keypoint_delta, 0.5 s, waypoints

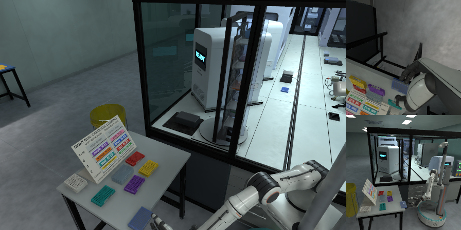R -104 1043 617, -62 0 78, 1 100 1, 50, tips 21 31 176, 34 102 178, 9 102 178, -14 57 94, -30 56 85. Base. Camera 1094, 0 53 85, 100 1 0

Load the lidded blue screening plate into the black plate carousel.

R485540508499515501499486501t500508500i500493500m500492500r500500500l500500500 B500500500
